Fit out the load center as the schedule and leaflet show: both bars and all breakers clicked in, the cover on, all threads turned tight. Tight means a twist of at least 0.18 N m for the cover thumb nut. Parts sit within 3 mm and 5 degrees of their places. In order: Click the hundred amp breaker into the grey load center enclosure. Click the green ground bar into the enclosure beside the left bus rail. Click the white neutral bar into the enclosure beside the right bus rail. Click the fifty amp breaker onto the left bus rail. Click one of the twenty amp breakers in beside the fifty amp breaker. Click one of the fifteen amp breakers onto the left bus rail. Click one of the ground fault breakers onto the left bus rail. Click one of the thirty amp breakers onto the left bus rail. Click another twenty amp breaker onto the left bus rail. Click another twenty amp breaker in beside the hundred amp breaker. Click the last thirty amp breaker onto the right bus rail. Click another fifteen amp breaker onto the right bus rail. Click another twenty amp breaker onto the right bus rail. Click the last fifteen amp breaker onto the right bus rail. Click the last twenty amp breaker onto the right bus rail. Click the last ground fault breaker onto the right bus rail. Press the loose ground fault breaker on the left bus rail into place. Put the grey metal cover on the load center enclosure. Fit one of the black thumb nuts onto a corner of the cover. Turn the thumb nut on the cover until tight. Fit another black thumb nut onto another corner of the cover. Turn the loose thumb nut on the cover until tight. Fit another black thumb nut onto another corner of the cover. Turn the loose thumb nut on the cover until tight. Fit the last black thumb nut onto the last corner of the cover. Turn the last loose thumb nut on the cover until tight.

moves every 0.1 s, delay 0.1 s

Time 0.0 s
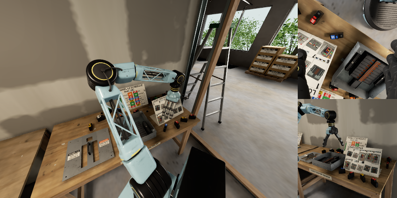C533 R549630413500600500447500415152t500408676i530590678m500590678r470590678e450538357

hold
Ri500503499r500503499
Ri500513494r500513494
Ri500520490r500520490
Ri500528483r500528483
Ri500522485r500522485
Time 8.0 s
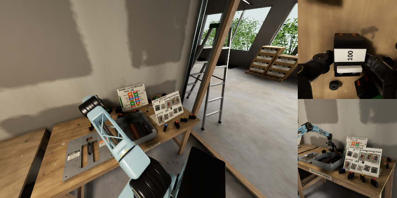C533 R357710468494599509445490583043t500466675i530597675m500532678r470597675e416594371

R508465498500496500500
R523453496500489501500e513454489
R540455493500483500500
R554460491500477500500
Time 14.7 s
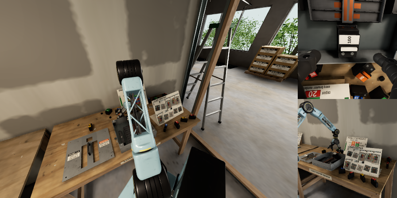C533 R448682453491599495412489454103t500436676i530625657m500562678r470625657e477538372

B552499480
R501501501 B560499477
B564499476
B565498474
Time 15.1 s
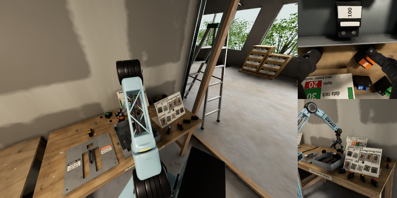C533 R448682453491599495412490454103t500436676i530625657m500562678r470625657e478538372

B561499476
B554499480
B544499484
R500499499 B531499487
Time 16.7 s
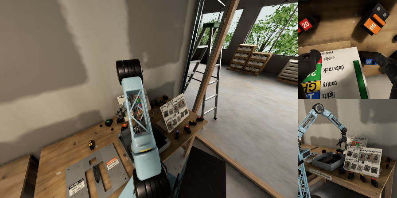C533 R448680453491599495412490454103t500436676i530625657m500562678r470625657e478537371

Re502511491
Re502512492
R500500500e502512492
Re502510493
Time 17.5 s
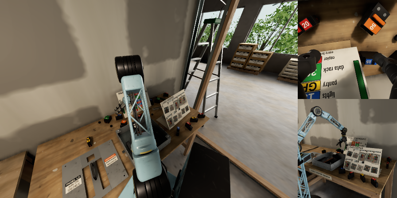C533 R448667453491599495412490454103t500436676i530625657m500562678r470625657e479532365

hold
hold
R514497506499506500500t500498500m500502500
R530493514499515499500t500494500m500505500
R547489522497528498500t500491500m500508500
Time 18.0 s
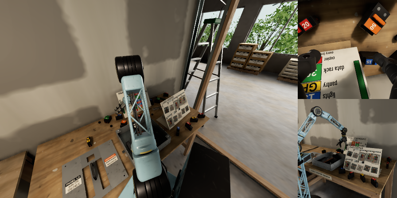C533 R450667454491599495411490456103t500436676i530625657m500563678r470625657e480532365

R555488525496538498500t500489500m500510500
R556488526495544499500t500488500m500511500
R554490526495546499500t500488500m500512500
R550491526494547500500t500487500m500512500
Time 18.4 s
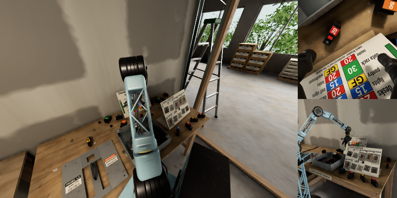C533 R470662463490599494401490505125t500425676i530625657m500573678r470625657e484534368

R547493526494547501500t500489500m500511499
R546495526495547502500t500492501m500509500
R544496526496547503500
R541497525496546504500t500496499e510514515
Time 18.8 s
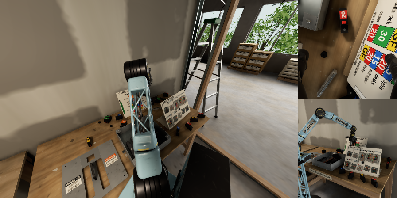C533 R490659474485599494426492567152t500411676i530625657m500588678r470625657e488539375

R541498526497546504500t500498499
R538500527498547504500t500498499
R538501527499547505500
R537503528500547505500
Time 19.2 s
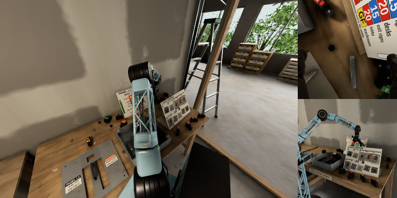C533 R506658485478597502484494599152t500408676i530625657m500591678r470625657e493545381

R536504529501547505500
R532506531502547505500
R531508532503547505500
R530511534504547504500e492517512
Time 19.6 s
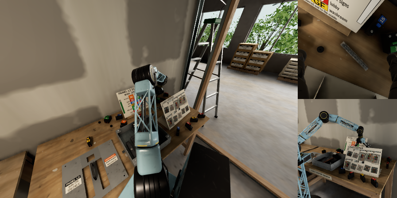C533 R521660498477596517550496587152t500407676i530625657m500591678r470625657e496550386

R529513535505547504500e487520513
R526514536506544502500
R525514536506542501500
R523515535506539501500
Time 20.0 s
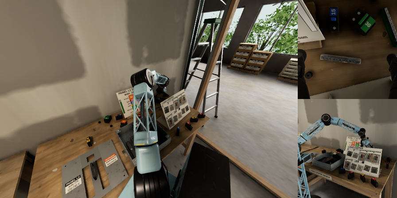C533 R533664512488593534593498538152t500407676i530625657m500591678r470625657e492559392

R521516533506536500500
R521516532505534499500
R520519531505532498500
R520522531505530498500
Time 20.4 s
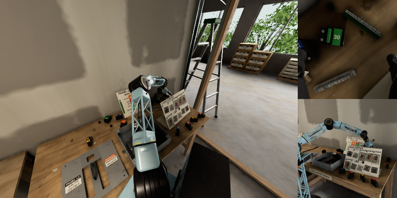C533 R543670526507591540599499485152t500407676i530625657m500591678r470625657e486574400

R519524530504527498500
R516525525503522498500
R512525519503515498500
R506517510503508499500
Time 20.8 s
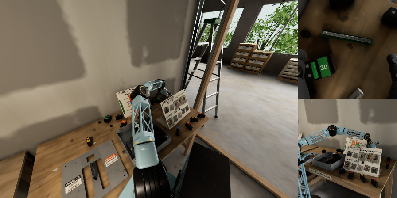C533 R551680538524589538586499449152t500407676i530625657m500590678r470625657e486596408

R502506504
hold
hold
hold
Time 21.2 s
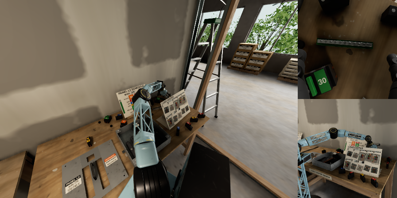C533 R553684541527588538582500443152t500407676i530625657m500590678r470625657e487602410

R500500499
R501505503500501500500
R503518510500502499500
R505529516499503499500
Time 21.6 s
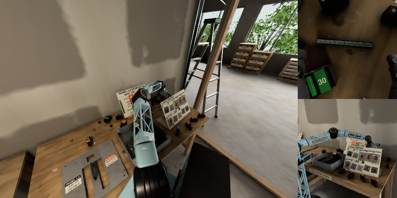C533 R553684541527588538582500442152t500407676i530625657m500590678r470625657e488602411

R507532516
R507526513
R506519509
R504512506
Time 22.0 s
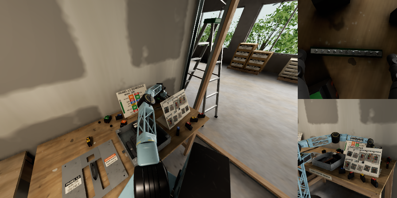C533 R555696547529589536580498440152t500407676i530625657m500590678r470625657e497617414

hold
hold
hold
hold
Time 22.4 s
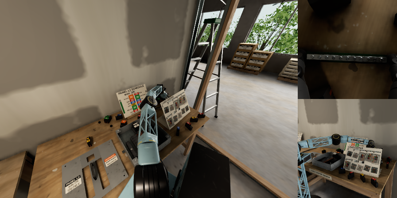C533 R556699548529588537580498440152t500407676i530625657m500590678r470625657e501621414

R500500500
Rt500502500m500499500
Rt500506500m500495500
Rt500509500m500492500
Rt500511500m500490499
Rt500511500m500490499
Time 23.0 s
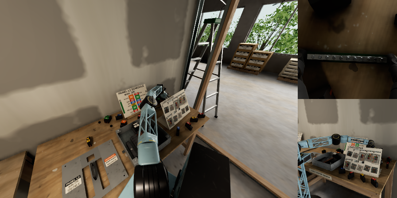C533 R556699548529588537580499440150t500412676i530625657m500585679r470625657e501620414

Rt500508504i500498502m500487504r500498502
Rt500519507i500494505m500468508r500494505
Rt500529507i500493506m500451506r500493506
Rt500530506i500492506m500452505r500492506
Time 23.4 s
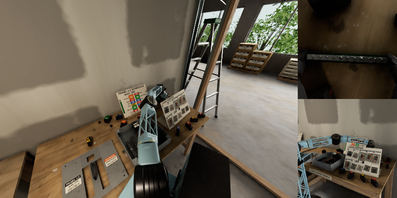C533 R556699548529588537580499440145t500414676i530623659m500583678r470623658e501620414

Rt500532505i500492506m500451503r500492506
Ri500492506r500492506
Rt500531505i500492505r500492505
Ri500492505r500492505
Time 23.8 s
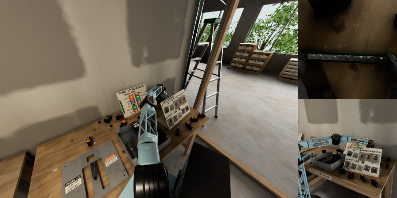C533 R556699548529588537580499440143t500415677i530613666m500582679r470613666e501620414

Ri500507495r500506495
Ri500514490r500514489
Ri500514489
Ri500511491r500510491
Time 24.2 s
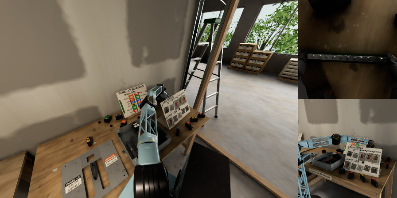C533 R556699548529588537580499440143t500415677i530615665m500582679r470616664e501620414

Rr500504496
Rr500501499
Rr500498502
hold
hold
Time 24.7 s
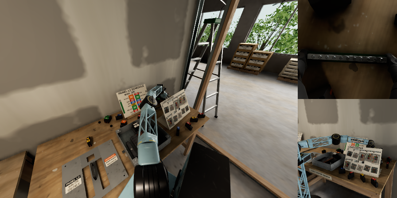C533 R556699548528588537580499440143t500416677i530626656m500582679r470625656e501620414

hold
R499485499500499500500
R498468496500497500500e488479499
R493454489500493499500e474461495
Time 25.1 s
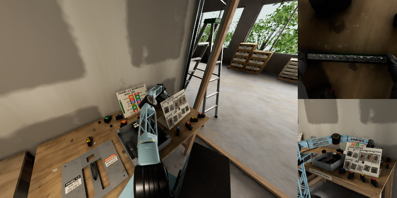C533 R556696548528588538581500441143t500416677i530626656m500582679r470623658e500619413

R488454482500490499500e466451490
R483457477500487500500e466443485
R480463469499486500500
R477468464499485500500
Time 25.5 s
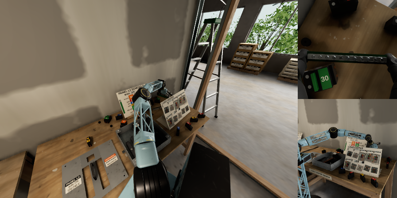C533 R551678541522588542589500455143t500416677i530626656m500582679r470623658e488600410

R473473461499484500500
R472477460499483500500
R471481458499481500500e488445470
R470483456499480500500e494446468
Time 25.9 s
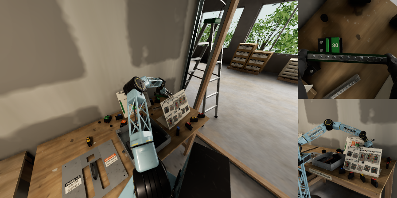C533 R540668525512588546597499477143t500416677i530626656m500582679r470623658e478574399

R468485454498479500500
R468486451498477500500
R466488449498475501500
R466489447499474501500
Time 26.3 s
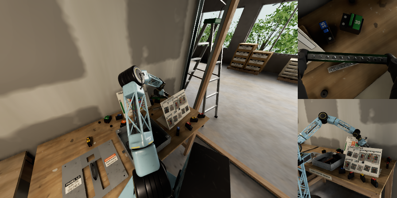C533 R527663506498588547600498508143t500416677i530626656m500582679r470623658e478552384

R466490446499473501500
R467492445498472501500e516466466
R468493444498471501500e514471468
R468496443498471501500
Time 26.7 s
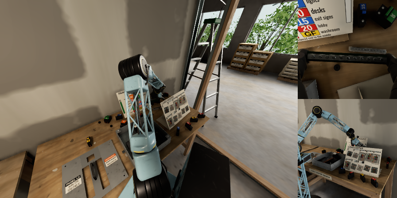C533 R512659483480588543589498545143t500416677i530625656m500582679r470623658e485534369

R470496442499471501500
R473498442498471501500
R473500441498471501500
R474502441498471501500
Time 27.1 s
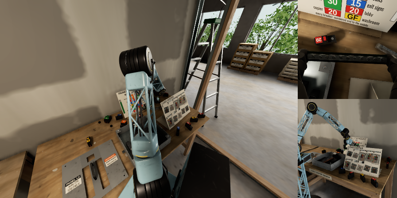C533 R500658459465588531564498577143t500416677i530625656m500582679r470623658e490524356

R476503440498471500500
R478504440498471500500
R478506440498471501500
R480507440498472501500
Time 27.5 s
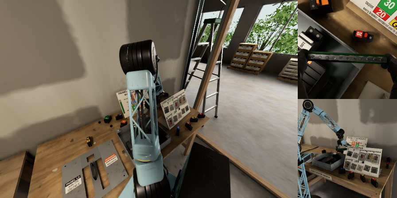C533 R489659434456589515528498596143t500416677i530625656m500582679r470623658e494518346

R481508439498473500500
R482509439499474500500
R482511438498475500500
R483511438498476500500
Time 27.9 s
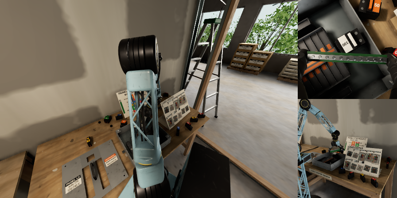C533 R481663409454589497491498600143t500416677i530625656m500582679r470623658e495514338

R483511439498477500500
R483512439499478500500
R483516440499479500500
R484523444499481500500e489501500
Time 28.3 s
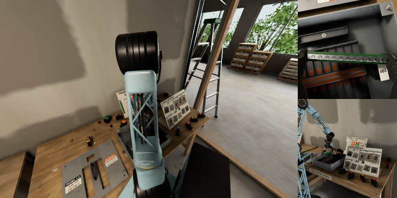C533 R474668383457589483460498591143t500416677i530625656m500582679r470623658e495511331

R486529451498484500500e486506512
R490532468498489499500e487510524
R496530485499493499500e491513529
R500518497e494510521
